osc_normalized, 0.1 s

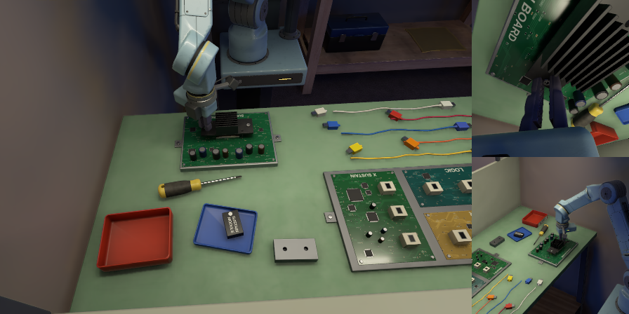R 549 -144 51, 0 0 -100, 64 77 0, 9. Camera 1055 -79 570, -61 1 -79, 5 100 -3

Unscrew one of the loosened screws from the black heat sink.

[-0.005, 0.001, 0.000, 0.000, 0.001, 0.343, 1.00]
